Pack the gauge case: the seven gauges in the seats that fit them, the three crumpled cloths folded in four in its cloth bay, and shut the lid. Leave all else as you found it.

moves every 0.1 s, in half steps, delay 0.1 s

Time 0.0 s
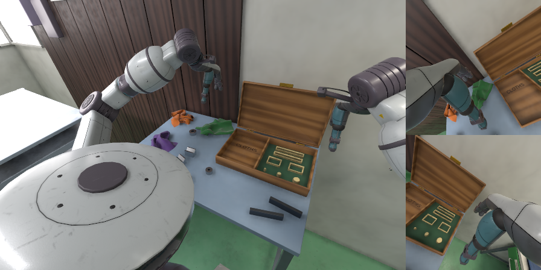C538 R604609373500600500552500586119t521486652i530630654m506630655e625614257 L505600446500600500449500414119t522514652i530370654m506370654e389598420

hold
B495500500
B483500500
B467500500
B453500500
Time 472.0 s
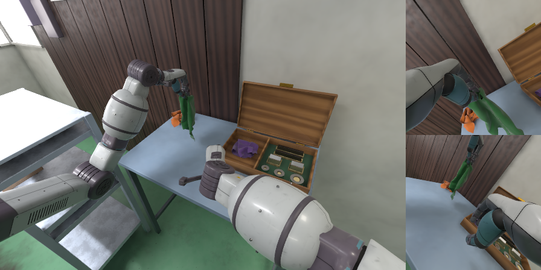C538 R504647376504593538511462592038t522528654i530587655m506587655e569585241 L473605457520593532452537421000t521452654i530435656m505437654e388641363

hold
hold
hold
hold
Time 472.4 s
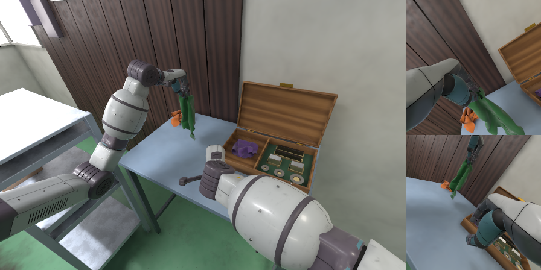C538 R504647376504593538511462592038t522528654i530587655m506587655e569585241 L473605457520593532452537421000t521452654i530435656m505437654e388641363

hold
hold
hold
hold
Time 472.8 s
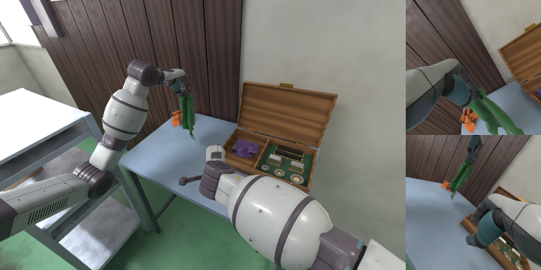C538 R504647376504593538511462592038t522528654i530587655m506587655e569585241 L473605457520593532452537421000t521452654i530435656m505437654e388641363

hold
hold
hold
R501498504503502504500t500499500i500501500m500502500 L500496498
R499496508503502510500t500495500i500505500m500505500 L500492498
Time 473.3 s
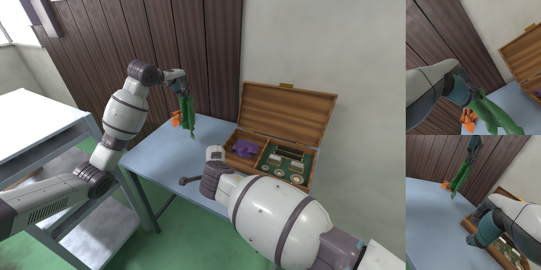C538 R504647376504593538511462592038t522528654i530587655m506587655e569585241 L473604457520593532452537421000t521452654i530435656m505437654e388641363

R498496514506504517500t500492500i500508500m500508500 L502486498
R497494519509508523500t500490500i500510500m500510500 L501484496
R497496519512508527500 L501482496
R497494519512508525500i500504500 L501482496
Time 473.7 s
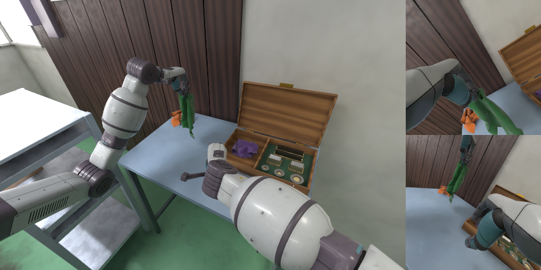C538 R502645380493590542520460589056t522520654i530596655m506597655e569588240 L473602456520593532452537421000t521452654i530435656m505437654e389640364

R497494521512508525500e497532492 L501482496
R495494521512508525500e495534495 L501484496
R495496521514508526500e495538495 L500484498
R497498519512508527500e493544495 L501484496
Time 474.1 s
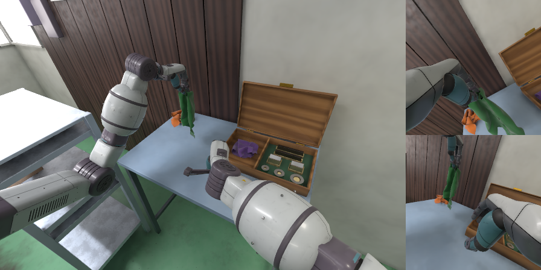C538 R501644384480584550532458585061t522517654i530599655m506599655e568595239 L474598456520593532452537421000t521452654i530435656m505437654e390638365

R497496521512508525500e491546495 L501482496
R497492521512508525500e489546495 L501478496
R495496519514508524500e488548498 L499482496
R495498519512508527500 L501486496
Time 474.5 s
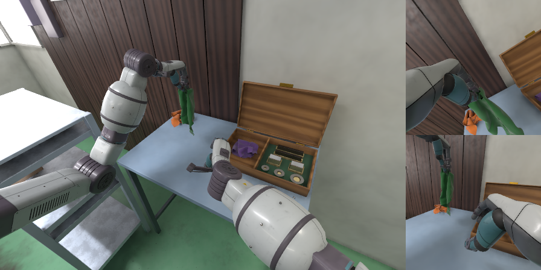C538 R499642389467574558546458579061t522517654i530599655m506599655e566606238 L474594455520593532452537421000t521452654i530435656m505437654e391636366

R495496521512508527500 L502484498
R495494521512508525500 L502482498
R495496519512508525500 L499482496
R495496519514510524500 L501482496
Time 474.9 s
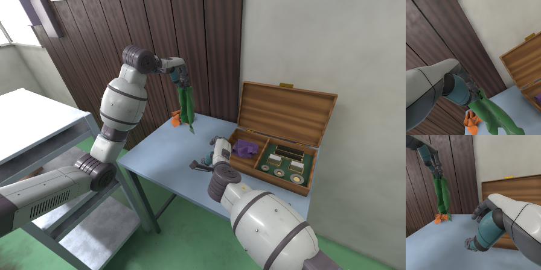C538 R498641393459564565556462574061t522517654i530599655m506599655e564613238 L474591454520593532452537421000t521452654i530435656m505437654e392634367

R495498519514510526500e476558501 L501482496
R493498521512508527500e475556506 L501482496
R493496521512508525500e471556506 L499484496
R493498521512508525500e466562505 L499484496
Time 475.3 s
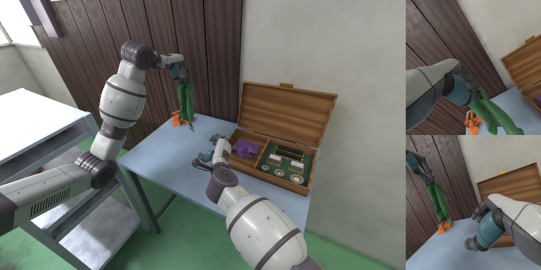C538 R497639398452549573568468566061t522517654i530599655m506599655e558627239 L474587453520593532452537421000t521452654i530435656m505437654e393632368

R493496521512508525500e465562507 L501482496
R493498521512508527500e461564508 L501482496
R493498521512510527500e457564508 L502484498
R493496521512510525500e455564508 L500480498
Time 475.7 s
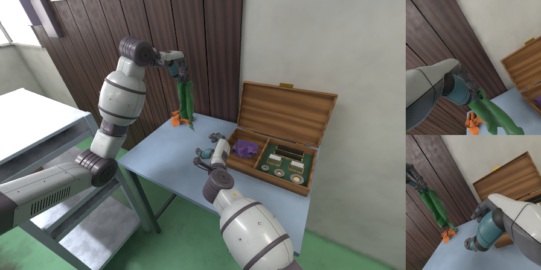C538 R495638403448534579576477560061t522517654i530599655m506599655e550639241 L475583453520593532452537421000t521452654i530435656m505437654e394629369

R491498519512508525500e451564511 L499484496
R489498520512508527500e447564511 L501484496
R491496521514510526500e443562512 L501482496
R491496521514510524500e439562515 L501482496
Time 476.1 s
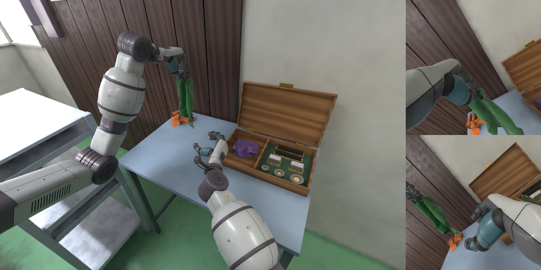C538 R493636407448518584583487554061t522517654i530599655m506599655e541651243 L475580452520593532452537421000t521452654i530435656m505437654e395627370

R491498521512510525500 L499482496
R491498521510508525500 L501484496
R492498517509506521500 L502486498
R496498513508506515500e445546508 L502490498
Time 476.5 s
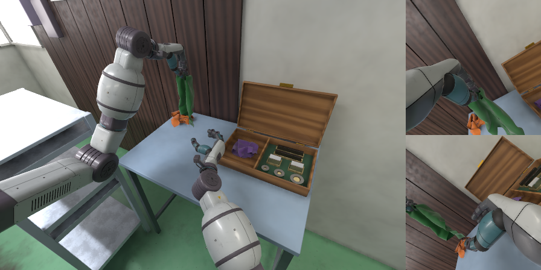C538 R492635412451503587587498549061t522517654i530599655m506599655e529661246 L475577451520593532452537421000t521452654i530435656m505437654e396625370

R497500505e460532504
R498500502503502504500
hold
L500500500
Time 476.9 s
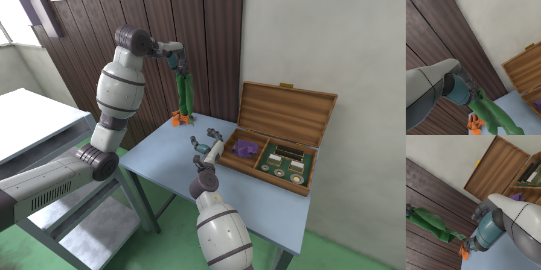C538 R491635412452500588588500548061t522517654i530599655m506599655e524665246 L475576451520593532452537421000t521452654i530435656m505437654e396625371

hold
hold
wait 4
R497500506t500504500i500497500m500497500
R492500513t500505500i500495500m500494500
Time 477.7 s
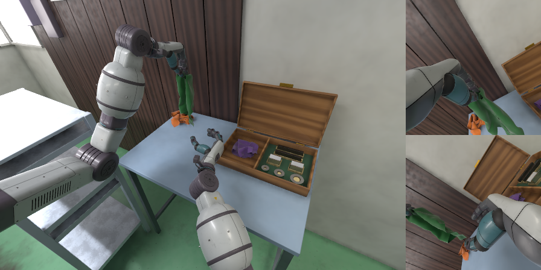C538 R491635413452499588588500548060t522518654i530598655m506599655e524665247 L475576451520593532452537421000t521452654i530435656m505437654e396625371

R487500524i500495500
R484502530t500504499i500498500m500499499
R482502533t500510498i500495499m500498499
R482504533t500501500i500499500m500499500e484498532
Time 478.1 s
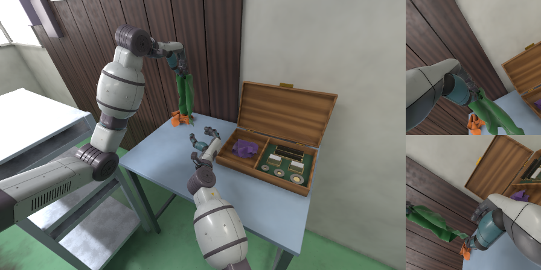C538 R488635418452499588588500548048t522525653i530593654m506594654e520666252 L475576451520593532452537421000t521452654i530435656m505437654e396625371

R482502533m500499500
R484502532
R482502533t500498500
R482502533
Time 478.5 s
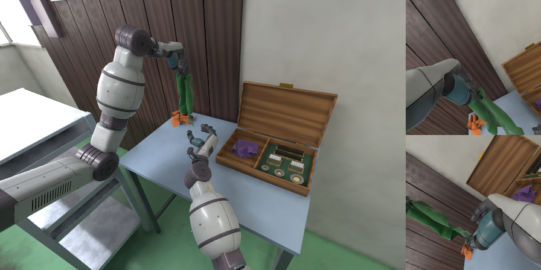C538 R485636424452499588588500548048t522524653i530593655m506593654e517666257 L475576451520593532452537421000t521452654i530435656m505437654e396625371

R480502533
R484502532e482494531
R484502532e484492530
R484502532
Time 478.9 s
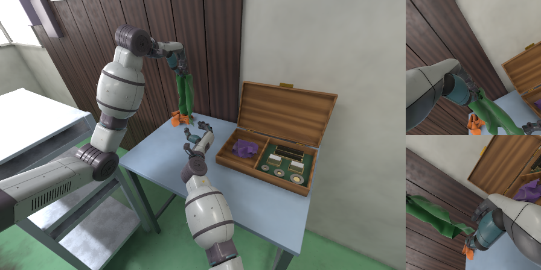C538 R481636432452499588588500548049t522523653i530593655m506593654e512665265 L475576451520593532452537421000t521452654i530435656m505437654e396625371

R484504527
R488502518
R495500509
hold
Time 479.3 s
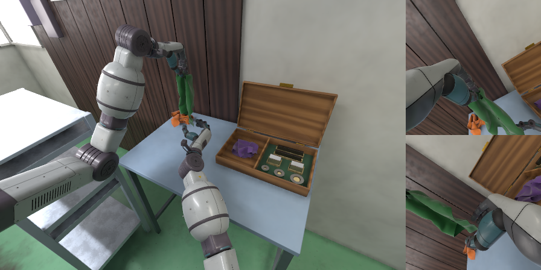C538 R479636436452499588588500548049t522523653i530593655m506593654e508665269 L475576451520593532452537421000t521452654i530435656m505437654e396625371

hold
hold
hold
hold
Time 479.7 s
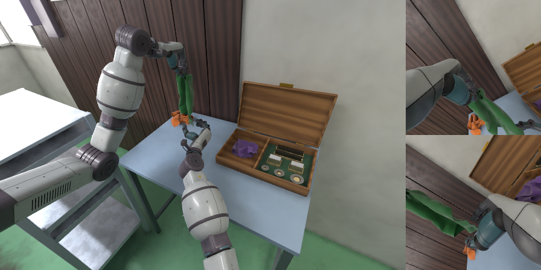C538 R479636436452499588588500548049t522523653i530593655m506593654e508665269 L475576451520593532452537421000t521452654i530435656m505437654e396625371

hold
hold
hold
hold
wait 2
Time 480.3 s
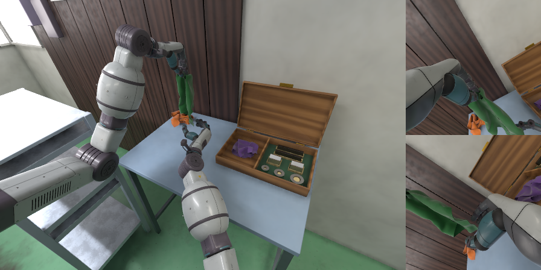C538 R479636436452499588588500548049t522523653i530593655m506593654e508665269 L475576451520593532452537421000t521452654i530435656m505437654e396625371

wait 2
R499500504
R497502506
R495504511
R496508513
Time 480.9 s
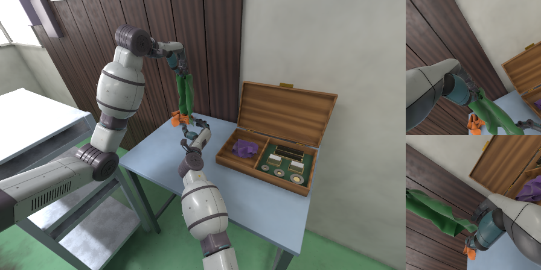C538 R478637437452500588588500548049t522523653i530593655m506593654e507665270 L475576451520593532452537421000t521452654i530435656m505437654e396625371

R494508515
R494506515
R496504513
R497504508
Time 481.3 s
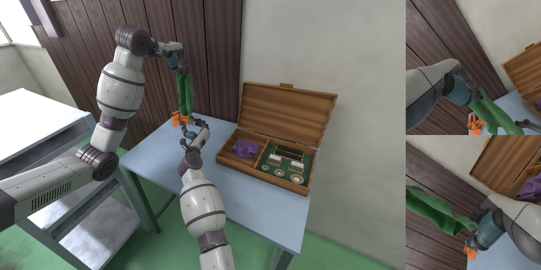C538 R477638440452499588588500548049t522523653i530593655m506593654e505665272 L475576451520593532452537421000t521452654i530435656m505437654e396625371

hold
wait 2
Rt500504500i500497500m500497500
Rt500505500i500495500m500496500
Rt500505500i500495500m500496500
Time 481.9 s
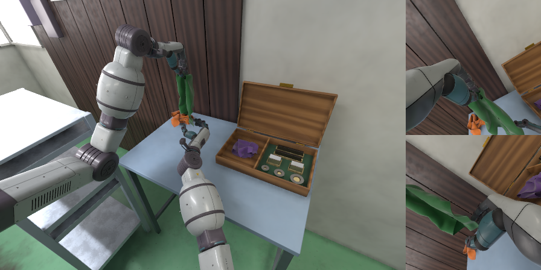C538 R477638441452499588588500548048t522524653i530592655m506592654e504665272 L475576451520593532452537421000t521452654i530435656m505437654e396625371

Rt500504500i500495500m500496500
Rt500504500i500495500m500496500
Ri500495500m500496500
Rt500504500i500495500m500496500
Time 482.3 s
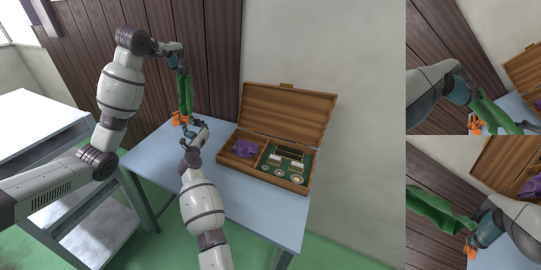C538 R477638441452500588588500548035t522530653i530585655m506586654e504665272 L475576451520593532452537421000t521452654i530435656m505437654e396625371

Rt500504500i500495500m500496500
Rt499504500i500495500m500496500
Rt499504500i500495500m500496500
Rt500504500i500495500m500496500
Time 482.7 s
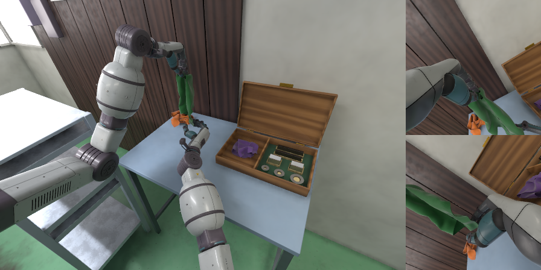C538 R477639441452500588588500548026t522534653i530579655m506582654e504665272 L475576451520593532452537421000t521452654i530435656m505437654e396625371

Rt500504500i500495500m500496500
Rt500505500i500495500m500496500
Rt500504500i500495500m500496500
Rt500505500i500494500m500496500
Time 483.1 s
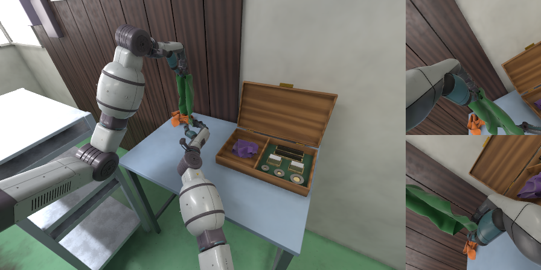C538 R477638441452500588588500548016t521539653i530573655m506577654e504665272 L475576451520593532452537421000t521452654i530435656m505437654e396625371

Rt500505500i500494500m500496500
Rt500505500i500494500m500496500
Rt500505500i500494500m500495500
Rt500505500i500494499m500495500
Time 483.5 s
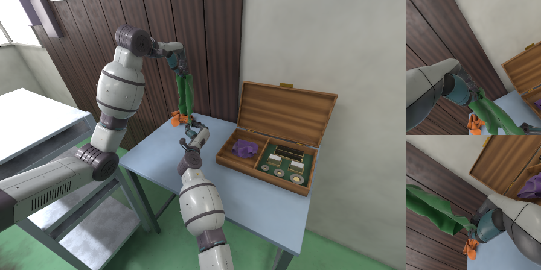C538 R477638441452500588588500548003t522545653i530566655m506571654e504665272 L475576451520593532452537421000t521452654i530435656m505437654e396625371

Rt500505500m500495500
Rt500506500m500495500
Rt500503499m500495500
Rt501502499i500497499m500495500
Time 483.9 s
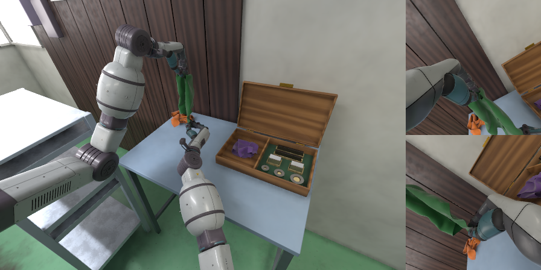C538 R477638441452500588588500548000t521547654i530564655m506566654e504665272 L475576451520593532452537421000t521452654i530435656m505437654e396625371

Rt501510497i500493498m500499499
Rt503524492i499485494m500496497
Rt505536486i498478490m500492495
Rt505538482i498475488m501490494
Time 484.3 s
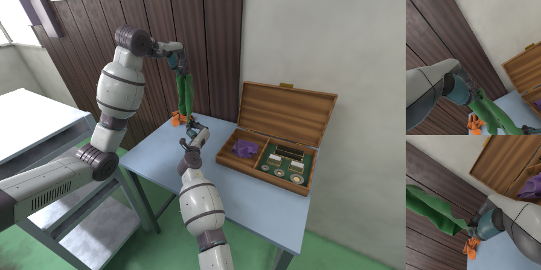C538 R477638441452500588588500548000t521548654i530563655m506563654e504665272 L475576451520593532452537421000t521452654i530435656m505437654e396625371

Rt505537483
hold
hold
hold
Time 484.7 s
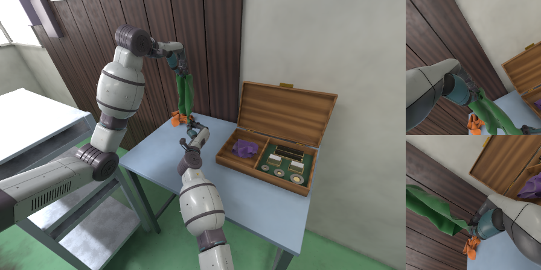C538 R477638441452500588588500548000t520551653i530564655m507563654e504665272 L475576451520593532452537421000t521452654i530435656m505437654e396625371

hold
hold
hold
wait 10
R503494495495502497500e524486501 L496504503
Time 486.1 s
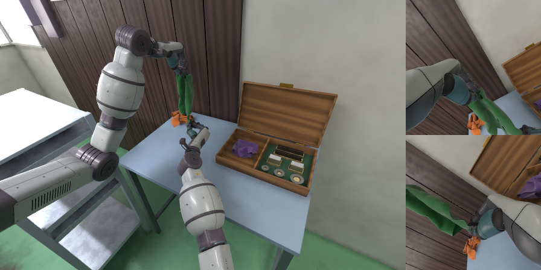C538 R477638441452500588588500548000t520551653i530564655m507563654e504665272 L475576451520593532452537421000t521452654i530435656m505437654e396625371

R507486491491502491500 L491506505500502500500
R510474482488502486500 L485510508
R511472478483502482500 L481514511500504500500
R513470476481502480500 L480518513
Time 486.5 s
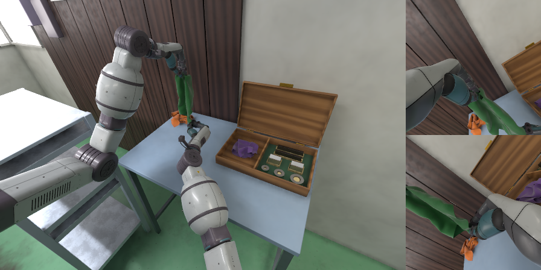C538 R478636438454508588589497546000t520551653i530564655m507563654e514658272 L473578452520593531451537421000t521452654i530435656m505437654e394626371

R513470476479502481500e569440504 L478516513500504500500
R513470476479504479500e563440505 L478516513500504500500
R513468476479504479500e555440506 L480516513500504500500
R513470476479502481500 L480516513500504500500
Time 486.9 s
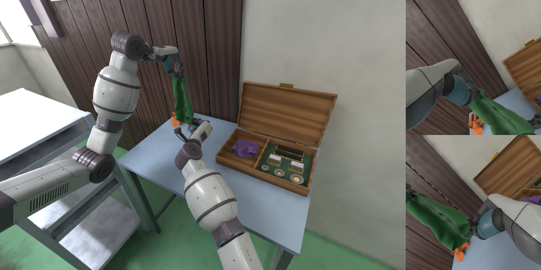C538 R482630433459527587589490544000t520551653i530564655m507563653e527647273 L469581455521593531449537423000t521452654i530435656m505437654e390629371

R511470476479502481500 L479518511500504500500
R513470476479502479500 L479520511500504500500
R511468476479502479500 L481518509
R513468478479502481500e534444511 L483518508500504500500
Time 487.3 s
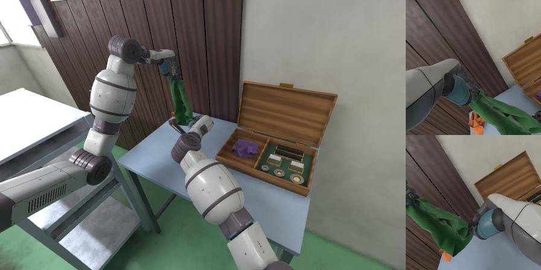C538 R484625428466544583588484544000t520551653i530563655m507563653e534637275 L464585457522593530447537424000t521452654i530435656m505437654e386631370

R511470478479504481500e528444514 L485520506
R509470479481504480500e524446515 L486522504500504500500
R509468479481504478500 L488522502
R507468481479502479500 L488526500
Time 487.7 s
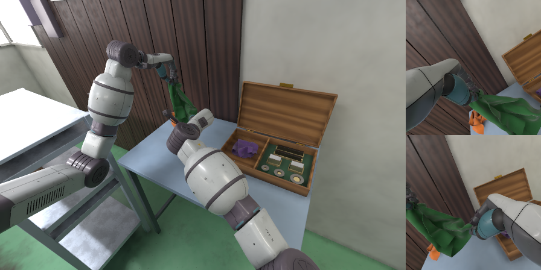C538 R487620424474557578587479544000t520551653i530563655m507563653e538629277 L462588458522593530445537425000t521452653i530435656m505437654e384633370

R504464483479502481500 L490526499500502500500
R498462486479504481500 L492526497
R492462489479504481500 L493526495500504500500
R491458491479504481500e497440539 L493528495
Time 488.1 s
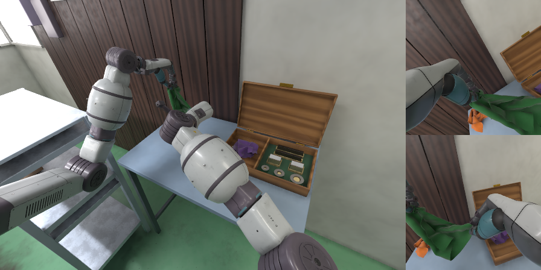C538 R488614420485570570585473546000t520551653i530563655m507563653e540619281 L460593458523593530444537426000t521452653i530435656m505437654e381637368

R491460493479504481500e495438539 L493528495
R491458493481504478500e491438538 L493528495498502500500
R491460493479504479500 L493528495498504500500
R491458493479504481500 L493528495
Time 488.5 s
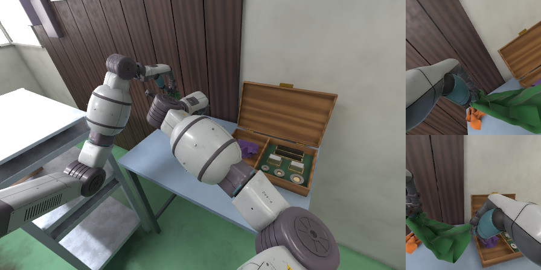C538 R487606417498580560582467547000t520551653i530563655m507563653e539608289 L458599457523593529442537427000t521452653i530435656m505437654e378641366

R491460491479502481500 L493530493500502500500
R491460491481502480500 L493528495500502500500
R491460493481504480500 L493526495
R491460493479504479500e480438533 L493528495500502500500
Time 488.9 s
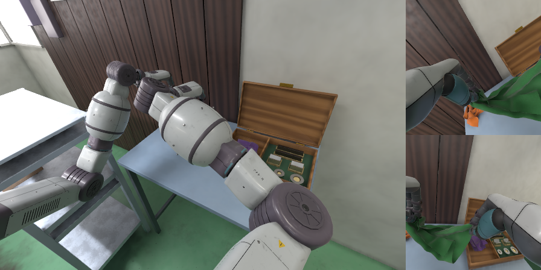C538 R486597415512588547577462551000t520551653i530563655m507563653e535594297 L457606455524593528441537428000t521452653i530435656m505437654e375646363

R491460493479504479500e480436531 L493530495500504500500
R491460493481504480500e478438529 L493526495
R491462493481504482500 L493526495500502500500
R493468493484504484500 L495522495500502500500
